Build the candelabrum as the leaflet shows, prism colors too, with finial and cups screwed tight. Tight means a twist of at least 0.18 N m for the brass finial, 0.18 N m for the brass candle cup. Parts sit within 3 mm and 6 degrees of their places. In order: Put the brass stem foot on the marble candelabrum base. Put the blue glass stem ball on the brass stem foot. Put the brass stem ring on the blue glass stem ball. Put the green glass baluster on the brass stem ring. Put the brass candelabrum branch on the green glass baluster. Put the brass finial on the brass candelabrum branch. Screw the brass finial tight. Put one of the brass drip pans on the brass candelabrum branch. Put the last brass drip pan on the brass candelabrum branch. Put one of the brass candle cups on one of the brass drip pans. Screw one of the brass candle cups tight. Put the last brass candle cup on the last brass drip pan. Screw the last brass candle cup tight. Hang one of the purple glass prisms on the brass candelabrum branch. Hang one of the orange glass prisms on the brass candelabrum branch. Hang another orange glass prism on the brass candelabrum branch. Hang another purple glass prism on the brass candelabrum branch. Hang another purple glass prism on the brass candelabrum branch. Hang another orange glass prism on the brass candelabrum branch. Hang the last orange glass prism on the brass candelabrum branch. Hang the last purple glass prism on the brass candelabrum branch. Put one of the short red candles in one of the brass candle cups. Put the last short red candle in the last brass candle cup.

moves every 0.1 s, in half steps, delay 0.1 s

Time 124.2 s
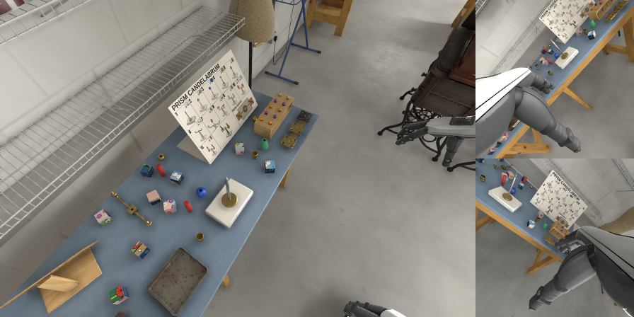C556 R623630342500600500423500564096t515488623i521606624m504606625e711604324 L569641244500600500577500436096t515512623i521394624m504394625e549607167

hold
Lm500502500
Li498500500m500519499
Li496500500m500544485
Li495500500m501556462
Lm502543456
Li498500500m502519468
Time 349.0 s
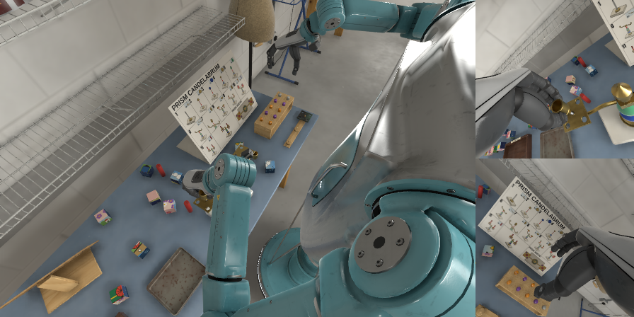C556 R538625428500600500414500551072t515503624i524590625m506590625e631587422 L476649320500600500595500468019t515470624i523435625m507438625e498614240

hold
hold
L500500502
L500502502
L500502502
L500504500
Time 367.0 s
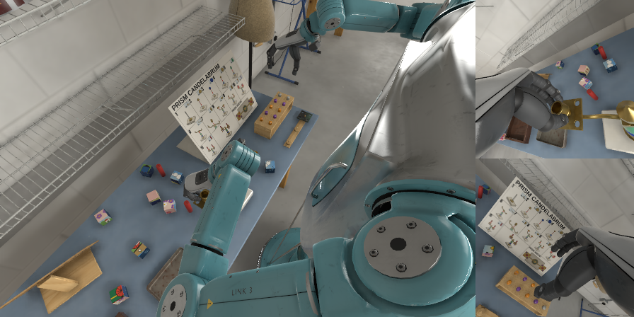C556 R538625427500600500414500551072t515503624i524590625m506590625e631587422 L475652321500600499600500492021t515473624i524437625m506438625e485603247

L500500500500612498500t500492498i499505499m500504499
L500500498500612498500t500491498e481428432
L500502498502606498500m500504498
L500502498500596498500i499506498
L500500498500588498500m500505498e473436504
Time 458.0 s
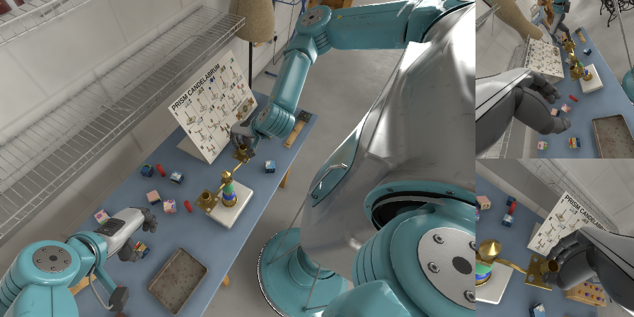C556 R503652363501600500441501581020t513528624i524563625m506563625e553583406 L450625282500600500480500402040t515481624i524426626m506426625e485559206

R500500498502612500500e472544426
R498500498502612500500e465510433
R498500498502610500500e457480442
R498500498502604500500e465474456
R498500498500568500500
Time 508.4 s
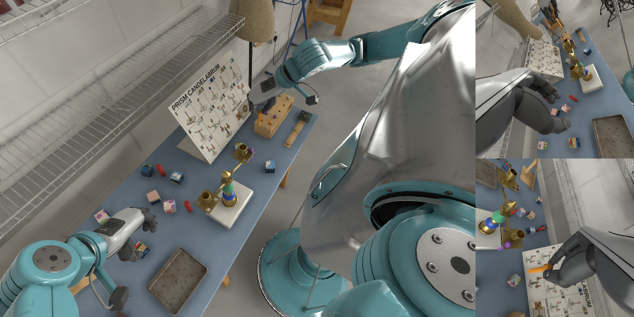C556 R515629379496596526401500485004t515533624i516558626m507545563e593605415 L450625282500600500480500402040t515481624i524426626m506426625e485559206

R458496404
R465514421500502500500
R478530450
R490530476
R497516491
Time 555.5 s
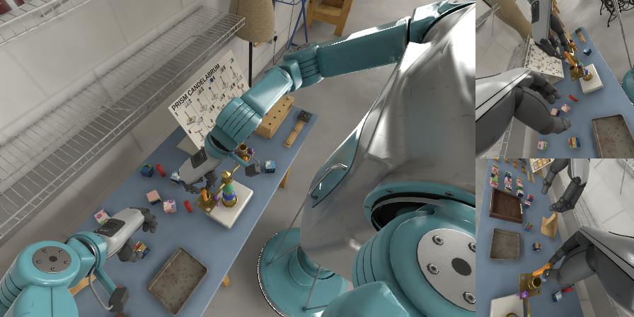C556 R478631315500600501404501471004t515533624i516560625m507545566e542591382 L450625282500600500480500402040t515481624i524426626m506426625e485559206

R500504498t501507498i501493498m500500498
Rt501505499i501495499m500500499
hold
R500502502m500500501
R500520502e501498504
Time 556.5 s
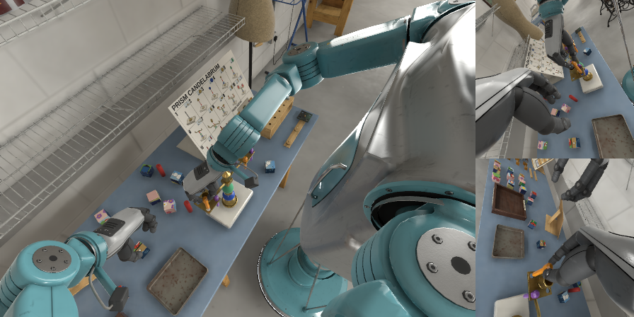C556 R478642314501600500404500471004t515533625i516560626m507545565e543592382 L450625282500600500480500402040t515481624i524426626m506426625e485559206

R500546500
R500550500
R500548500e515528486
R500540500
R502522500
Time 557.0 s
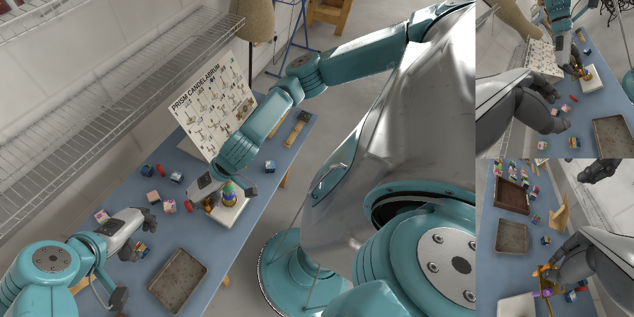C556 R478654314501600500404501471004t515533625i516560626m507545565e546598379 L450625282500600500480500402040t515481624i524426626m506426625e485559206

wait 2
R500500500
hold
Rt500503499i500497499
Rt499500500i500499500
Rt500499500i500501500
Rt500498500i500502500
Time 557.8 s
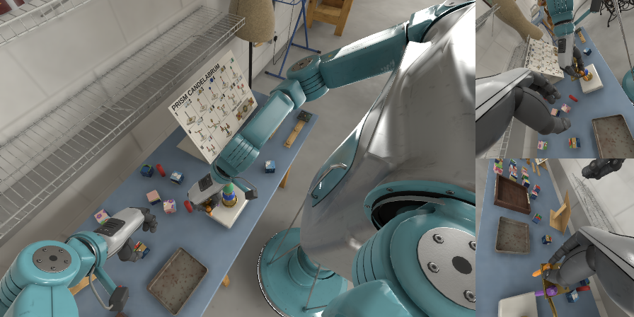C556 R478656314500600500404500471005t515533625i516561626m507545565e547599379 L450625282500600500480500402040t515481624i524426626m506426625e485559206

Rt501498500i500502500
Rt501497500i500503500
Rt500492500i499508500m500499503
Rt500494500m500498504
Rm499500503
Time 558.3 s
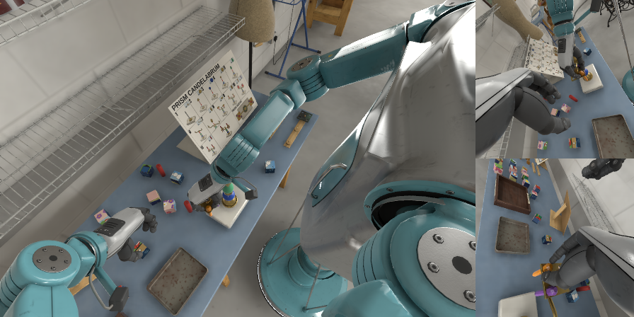C556 R478656314500600500404500471013t515527625i515566626m507544567e547599379 L450625282500600500480500402040t515481624i524426626m506426625e485559206

Rm499500502
Rm500500502
Rm500500502
Rm500500502
Rm500500502
Rm500500502
Rm500500502
R500486502m500500502
R501460504m500500502
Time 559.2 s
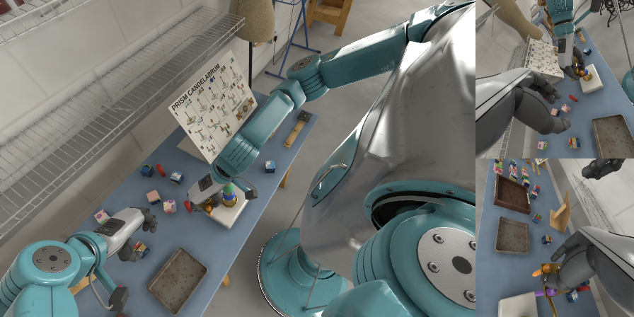C556 R478656314500600500404500471017t515525625i515570626m506543572e547599379 L450625282500600500480500402040t515481624i524426626m506426625e485559206

R510444524
R523446559
R534460589
R540476602500502500500e547484593
R543488607e556482591
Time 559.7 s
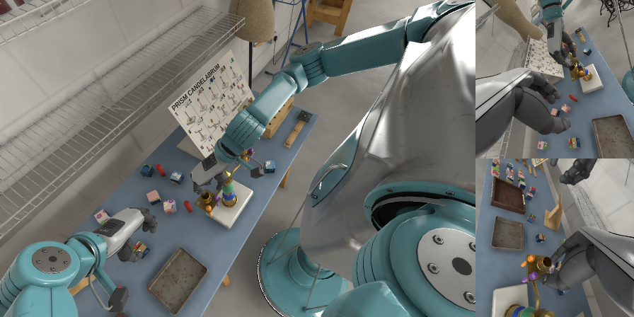C556 R482645325500600500404500471017t515525625i515570626m507543574e550596391 L450625282500600500480500402040t515481624i524426626m506426625e485559206

R543494607500502498500
R543496607500502498500
R543498607500502498500
R543500607500502498500
R541500606500502500500
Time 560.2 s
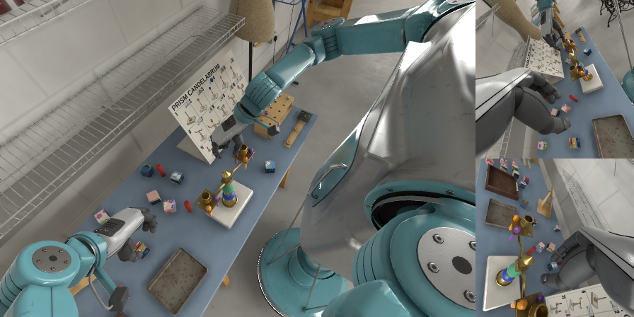C556 R493643353500600500404500472017t515525625i515570626m507543574e567591413 L450625282500600500480500402040t515481624i524426626m506426625e485559206

R541500606500502500500e578466554
R543502607500502498500e577462548
R543504607500502498500e577466539
R541510606500502500500e576468531
R541516606500504500500
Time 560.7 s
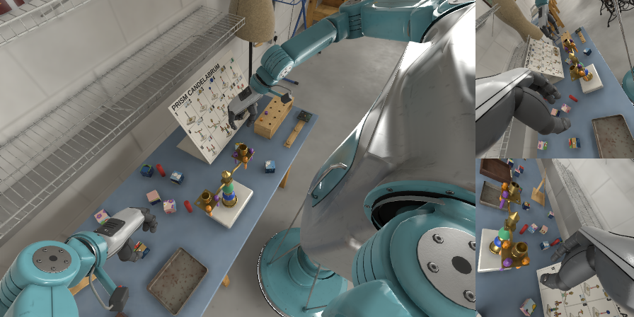C556 R504643381500600500403500474017t515525625i515570626m507543574e588583426 L450625282500600500480500402040t515481624i524426626m506426625e485559206

R541522604
R542534600
R538542598500502500500
R537554593
R536564589
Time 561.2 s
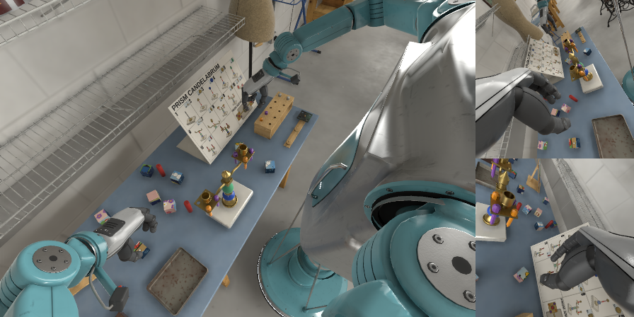C556 R514650408500600500403500476017t515525625i515570626m507543574e603578431 L450625282500600500480500402040t515481624i524426626m506426625e485559206

R533572583502502498500
R530580576
R529584570500502500500
R527584567
R521576554502502500500
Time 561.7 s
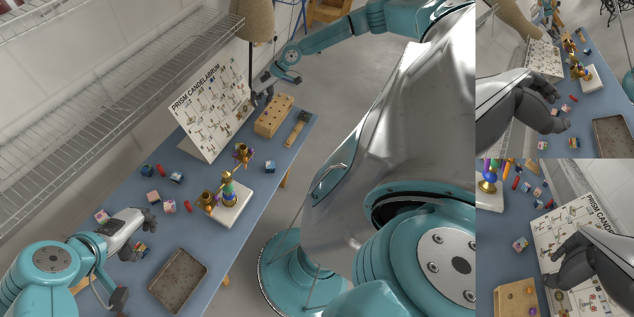C556 R522669430501600500402501478017t515525625i515570626m507543574e605584429 L450625282500600500480500402040t515481624i524426626m506426625e485559206

R513564533
R506544515
R501520504
hold
hold
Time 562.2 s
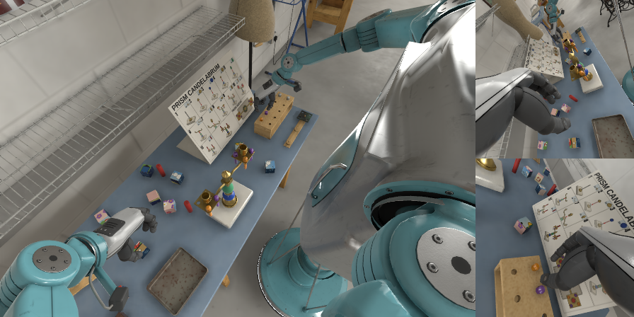C556 R525683438500600500402500479017t515525625i515570626m507543574e602594424 L450625282500600500480500402040t515481624i524426626m506426625e485559206

R496522489
R493544483
R493552483
R495544493
R498528498
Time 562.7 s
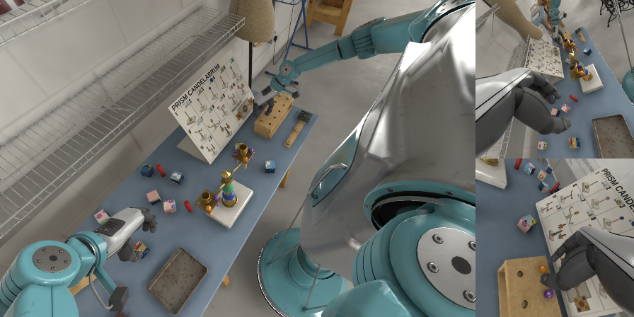C556 R524690435501600500402501479017t515525625i515570626m507543574e599598420 L450625282500600500480500402040t515481624i524426626m506426625e485559206

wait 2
R500500500
hold
Rt500506500i500493500
hold
Rt500506500i501492500
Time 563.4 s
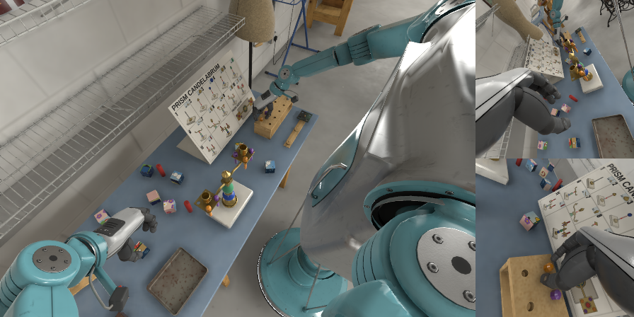C556 R524694435500600500402501479016t515525625i515569626m507543574e597601418 L450625282500600500480500402040t515481624i524426626m506426625e485559206

Rt500505500i501492500
Rt500505500i501493500
Rt500505500i501492500
Rt500502499i501495498
Rt500507498i501491497m500500499
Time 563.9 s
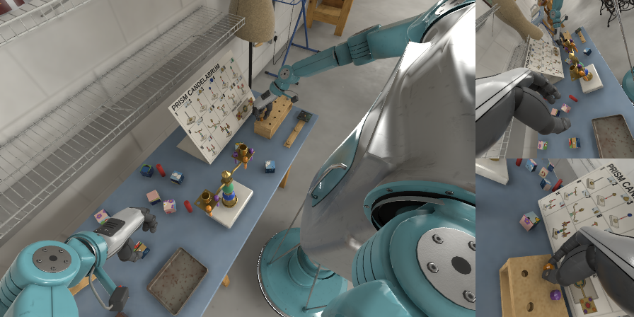C556 R524694435500600500402500479004t515532625i516560627m507543574e597601418 L450625282500600500480500402040t515481624i524426626m506426625e485559206

Rt501511496i502487495m500500497
Rt501513496i502486495
Rm500500497
Rm500500497
R502486500m500500497e506484513
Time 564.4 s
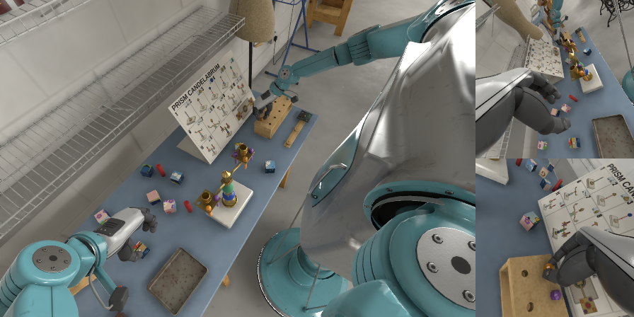C556 R524694435500600500402500479003t515533624i516559626m507543571e597601418 L450625282500600500480500402040t515481624i524426626m506426625e485559206

R502462500m500500497e518464527
R500438500
R500422500m500500497
R497416495
R492416485
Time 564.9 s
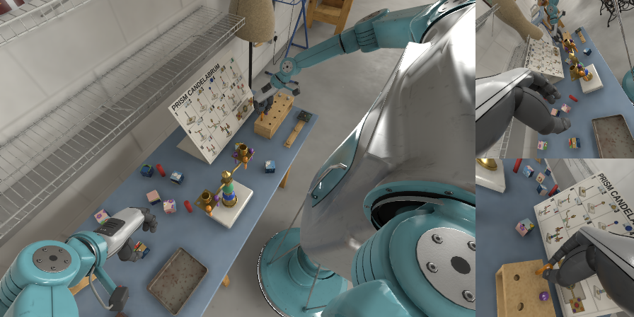C556 R524682435500600501402500479003t515533625i516558626m507544567e601592425 L450625282500600500480500402040t515481624i524426626m506426625e485559206

R485418467m500500497
R478416450498498500500
R472414438
R469412434498498500500m500501499e498460512
R469414434e492468509
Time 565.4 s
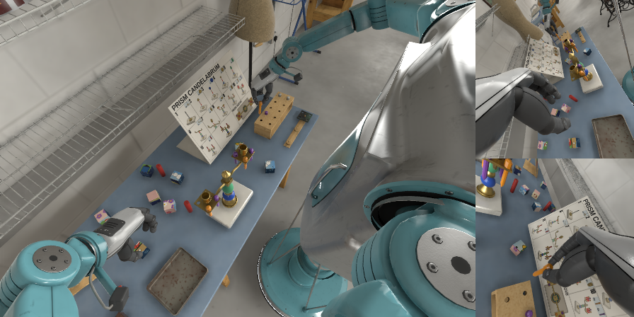C556 R520660425500600501402500478003t515533625i516558626m507544564e606579430 L450625282500600500480500402040t515481624i524426626m506426625e485559206

R467418432500498500500e489476506
R466424427e477482504
R462428423498498500500
R461436418498496500500
R458444412
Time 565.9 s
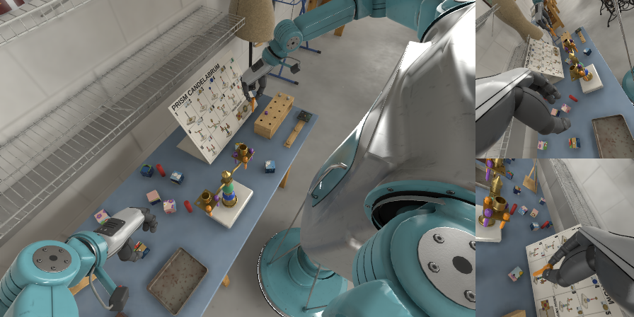C556 R511639407500600501403500476004t515533625i516558626m507545563e601572432 L450625282500600500480500402040t515481624i524426626m506426625e485558206

R457456407
R456466403498498500500
R454478401e420508480
R452486399500496500500e412508471
R452492399e411512463
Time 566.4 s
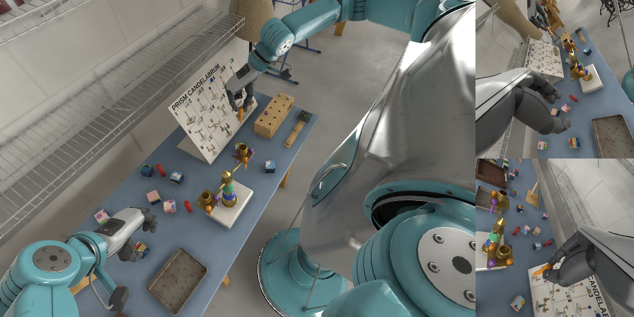C556 R500628382501600500403500474004t515533625i516558626m507545563e584574429 L450625282500600500480500402040t515481624i524426626m506426625e485559206

R452492399e414514457
R454494399500498502500e415514449
R454496399
R452496399
R452498399500498500500
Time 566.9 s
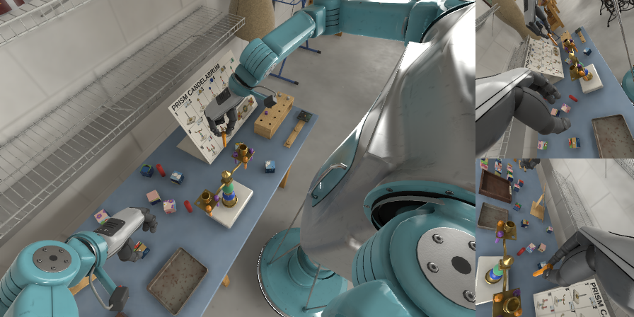C556 R488627355500600500404500472004t515533625i516558626m507545563e561577416 L450625282500600500480500402040t515481624i524426626m506426625e485559206

R454502401
R456506403500496502500e436506420
R465516421e453506433
R478528452
R490530478
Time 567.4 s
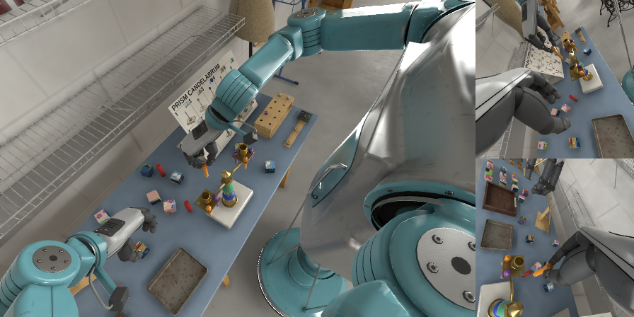C556 R477628330500600500405501470004t515533624i516558626m507545563e544579396 L450625282500600500480500402040t515481624i524426626m506426625e485559206

R497516493
hold
hold
R500500500
R500504500
R498520500500500498500
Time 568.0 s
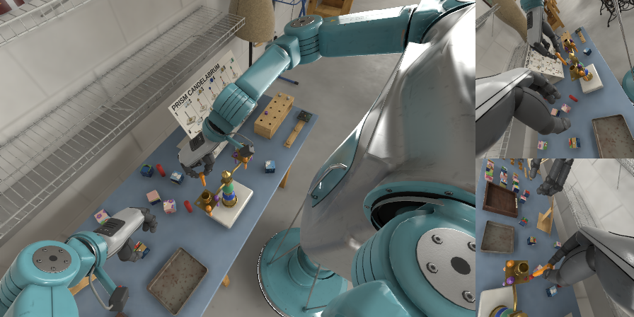C556 R475632327500600500405500470004t515533624i516558626m507545563e543581393 L450625282500600500480500402040t515481624i524426626m506426625e485559206

R498538500
R498546498
R498548498
R498544500
R500542500
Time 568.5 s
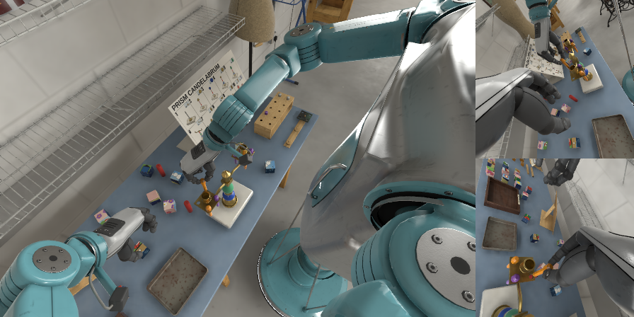C556 R475641327501600500405501470004t515533624i516558626m507545563e544586391 L450625282500600500480500402040t515481624i524426626m506426625e485559206

R500546502
R502552500
R500548500e504516489
R500540500
R500522500
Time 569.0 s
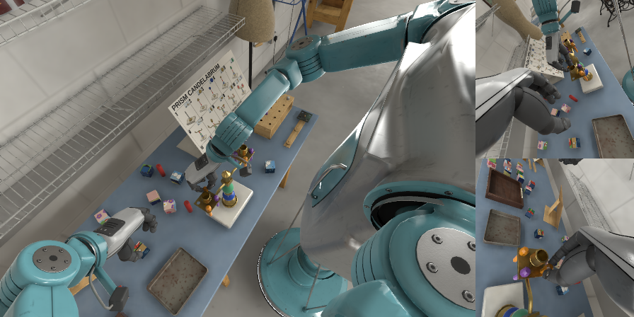C556 R475653327501600500405501470004t515533624i516558626m507545563e545592388 L450625282500600500480500402040t515481624i524426626m506426625e485559206

hold
R500500500
hold
Rt503512496
hold
Rt501506498i501494498
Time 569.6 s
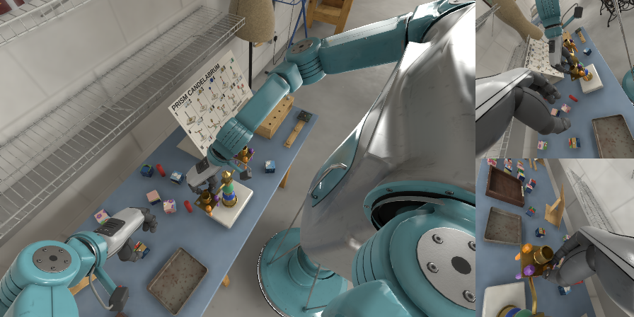C556 R475656327501600500405501470004t515533624i516558626m507545563e546593388 L450625282500600500480500402040t515481624i524426626m506426625e485559206

Rt499500500i500500501
Rt499499500i500501500
Rt500498500i500501499
Rt500498500i500502499
Rt500498500i499503500
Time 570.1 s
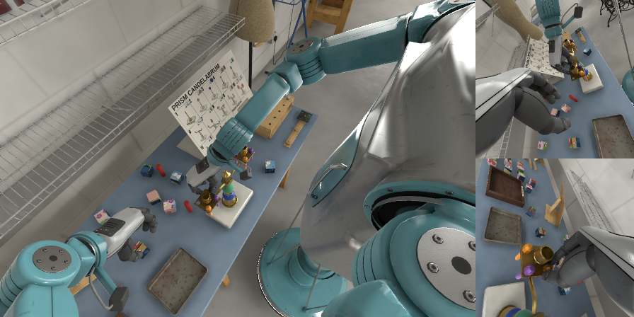C556 R475656327501600500405501470007t515530625i516560626m507545563e546593388 L450625282500600500480500402040t515481624i524426626m506426625e485559206

Rt500493500i499509500m500498503
Ri499509500m500497505
Rt500496500i500506499m500499507
Rm500500504
Rm500500503
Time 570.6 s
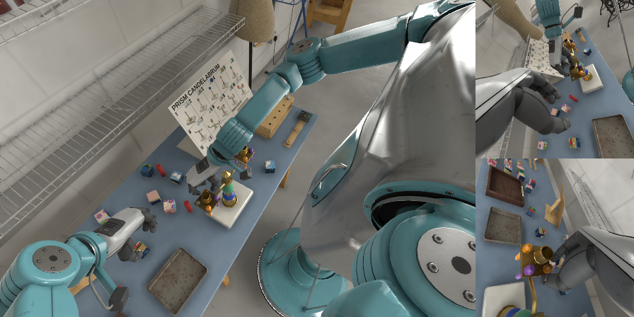C556 R475656327501600500405501470017t515524625i515569625m507542569e546593388 L450625282500600500480500402040t515481624i524426626m506426625e485559206

Rm500500502
hold
Rm499500502
R500486502m499500502
R499460504
R497454528502504500500m500501502
R495470566504508501500
